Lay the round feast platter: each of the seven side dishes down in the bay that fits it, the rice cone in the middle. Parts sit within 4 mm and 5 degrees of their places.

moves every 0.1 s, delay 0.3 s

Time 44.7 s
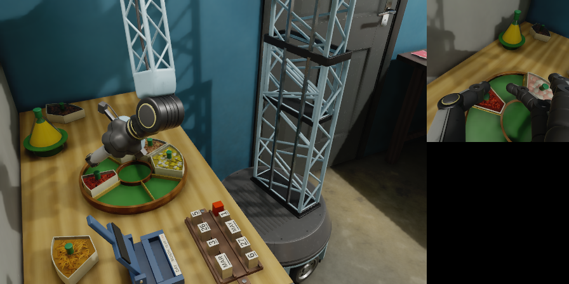C534 R425645460433565535547500589036t500470675i530612667m500529678r470616665e461497491

R515509566500517499500r500505496
R515511565500517499500
R515511565500517499500
R515511565499516499500r500501499
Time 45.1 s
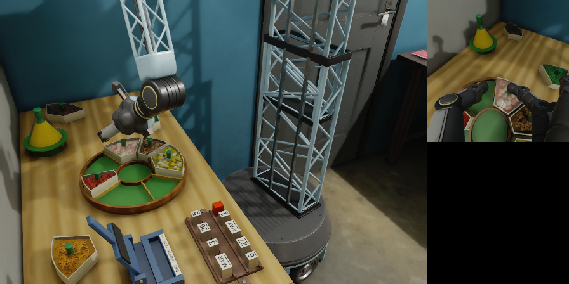C534 R431645485442567548564501577039t500468675i530624658m500530678r470621660e454494500

R514508565499516498500
R513506563500515498500e480501538
R511505555500513499500
R509506546500509500500
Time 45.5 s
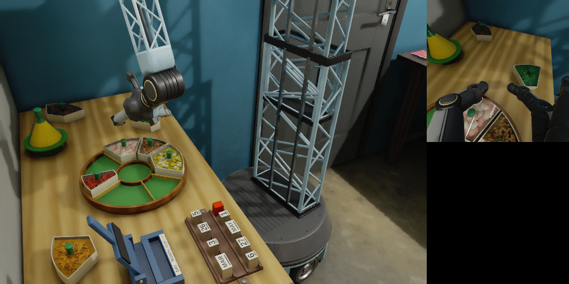C534 R438649512455568558579501561039t500468675i530625657m500530678r470625656e447495512

R507508534500505500500
R505508524500503499500
R503507514
R501504507
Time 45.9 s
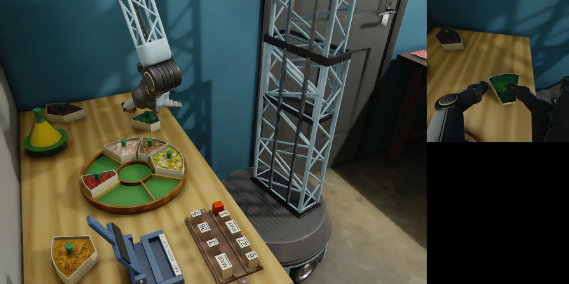C534 R442652533465568564588500548039t500468675i530625657m500530678r470625657e442496523

hold
hold
hold
R500503500t500503500m500496500
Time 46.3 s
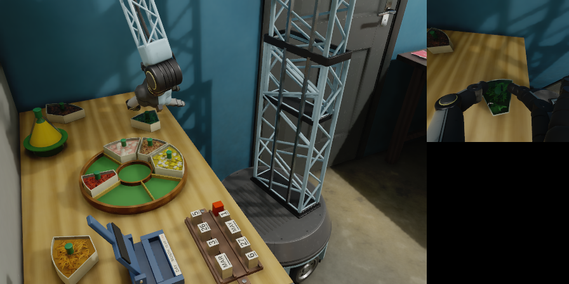C534 R443654538467569564589500546039t500468675i530625657m500530678r470625657e441498525

R501507500t500504500m500495500
R501511500m500495500
R500512500t500504500m500495500
R499512500t500504500m500495500
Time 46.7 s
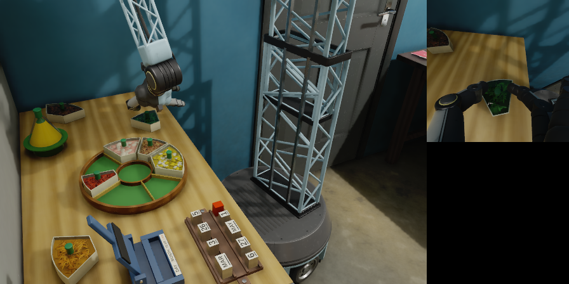C534 R443655538467569564589500546037t500469675i530625657m500529678r470625657e441499525

R500510500t500504500m500495500
R501508500t500504500m500495500
R500505500t500504501m500495500
Rt500504501m500495500
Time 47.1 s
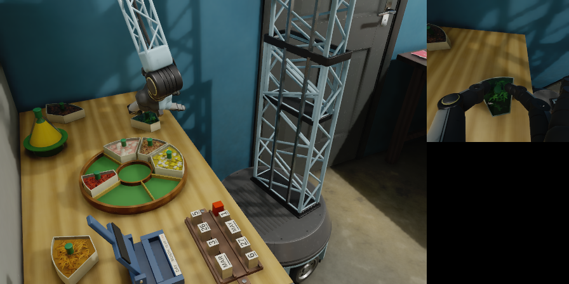C534 R443659538467569565589500546026t500473675i530625657m500523678r470625657e441503524

Rt500504500m500495500
Rt500505500m500495500
Rt500502500m500500499
Rt500508497i500497502m500488495r500497503
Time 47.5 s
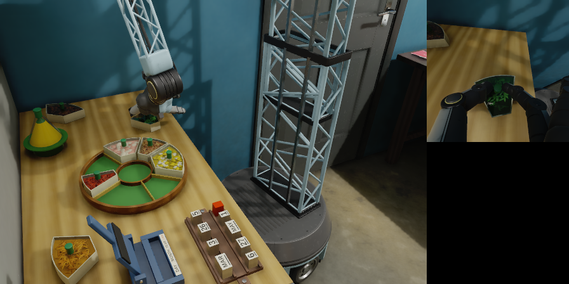C534 R443661538467569565589500546017t500478676i530625657m500517678r470625657e442505524

Rt500515493i500493506m500476488r500493506
Rt500521490i500493506m500467483r500493506
Ri500492506r500492506
Rt500520491i500492506r500492506
R500495499i500492506r500492506
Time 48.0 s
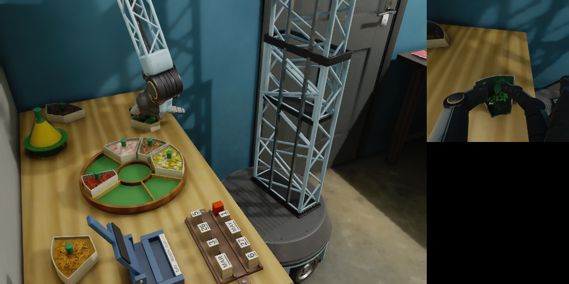C534 R443661538467569564589500546011t500481675i530620660m500515677r470621660e442505524

R500488499i500492505r500492505
R499479494500497501500i500492505r500492505
R497473486500492501500i500492505r500492505
R497471478500485500500i500492505r500492505
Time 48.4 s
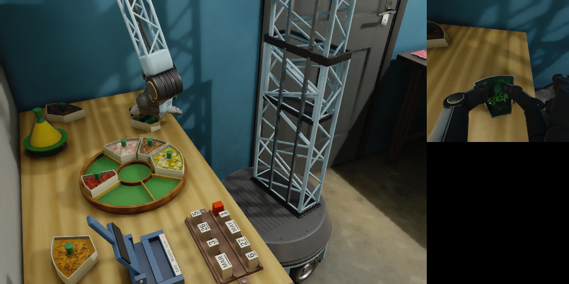C534 R443660538467569564589500546011t500481675i530611667m500515677r470612667e441503524

R496474475500478500500
R496479476500473500500
R497482477501471500500
R497484477501471500500e511486482
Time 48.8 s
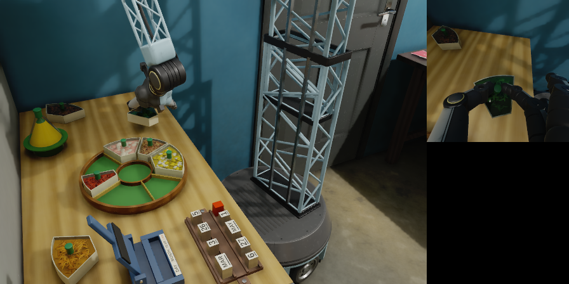C534 R442650532458569559581500558011t500481675i530602673m500515677r470602673e444492518

R497486477500471500500e510487485
R497487477499470500500
R497487477500470500500
R498488476500470500500
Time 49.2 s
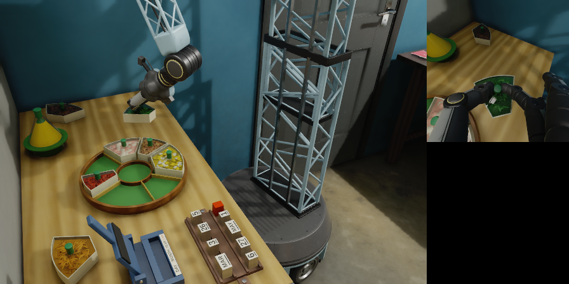C534 R440643522438569538552499586011t500481675i530599675m500515677r470600675e448485511

R498489476500470500500
R498489476500470500500
R498490476499470501500
R499491475499470500500
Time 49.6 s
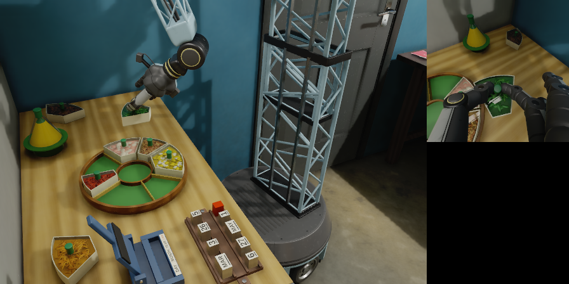C534 R438639512428569509512499599011t500481675i530599675m500515677r470600675e452480506

R500491475499470500500
R500492475500470500500e502489501
R501494475500470500500e501490502
R502495474500470500500e501491502
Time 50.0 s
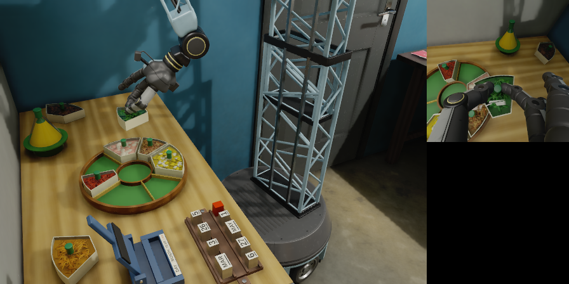C534 R438635501431569479471500596011t500481675i530599675m500515677r470600675e453476506

R502495474499470500500e499491505
R504497474499470500500
R505498475500470500500
R507500475500470500500
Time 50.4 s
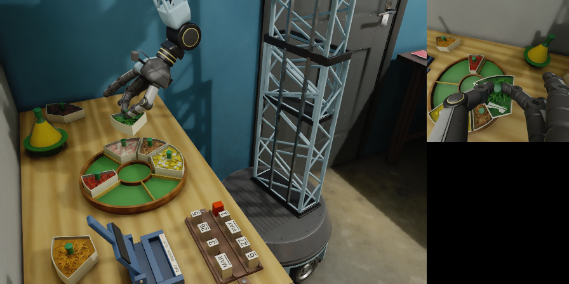C534 R439633490445569453435499576011t500481675i530599675m500515677r470600675e454472506

R508501475500470499500e499497503
R510502476500470499500
R511503476500470500500
R512505478500470500500e502506495
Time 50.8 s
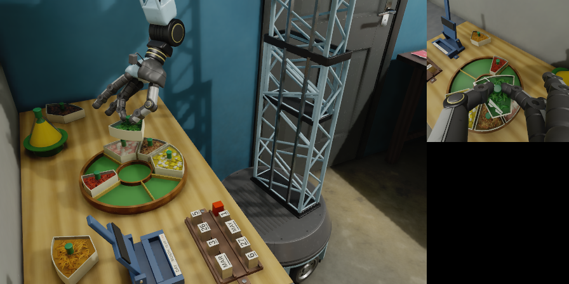C534 R442632479469569434410499543011t500481675i530599675m500515677r470600675e453470508

R513507479500470500500e504509491
R515508479500470500500e506511487
R516510480500470500500
R516510480500470499500
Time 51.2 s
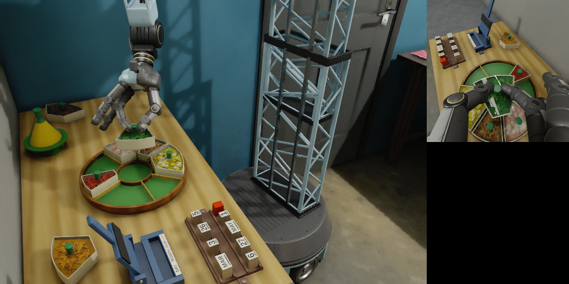C534 R448634469498569428400500502011t500481675i530599675m500515677r470600675e454472505

R516511480500471499500
R517513480500473500500
R518515478500477500500
R517515478500483500500
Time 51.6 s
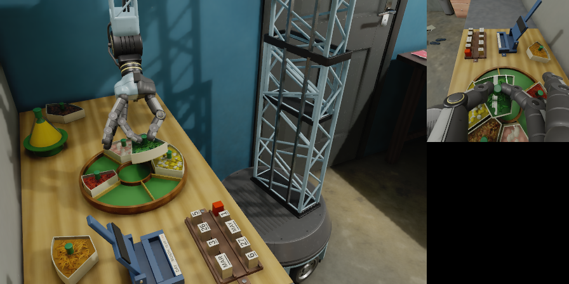C534 R455638461528569433408500461011t500481675i530599675m500515677r470600675e457478498

R513513479500489500500
R508510484
R503505491
R501502497500500501500
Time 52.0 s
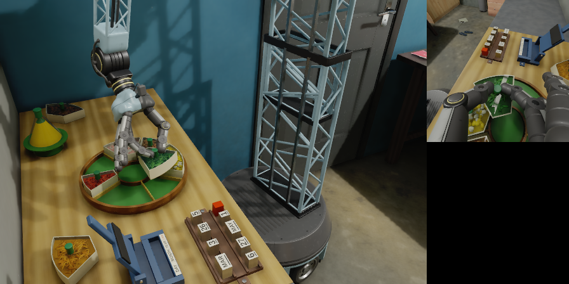C534 R462644453547569444423500436011t500481675i530599675m500515677r470600675e463486490

hold
R500499500500500500500
hold
hold
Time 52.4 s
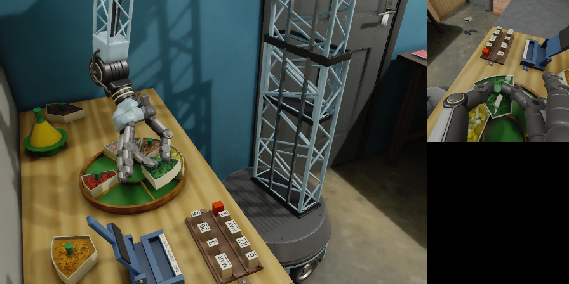C534 R463647449548569445425500434011t500481675i530599675m500515677r470600675e464488488

R501504500500501501500
R501509500499502501500
R501515500499502501500
R500516500
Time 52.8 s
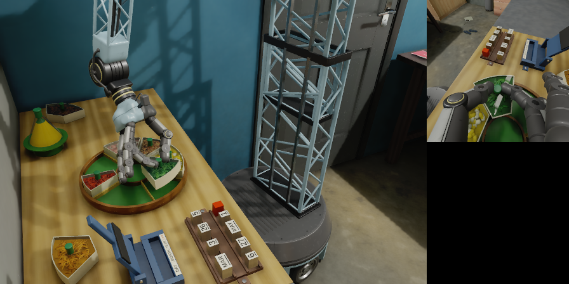C534 R463647449548569445425500434011t500481675i530599675m500515677r470600675e464488488

R501516500
R501514500
R500511501
R499508501
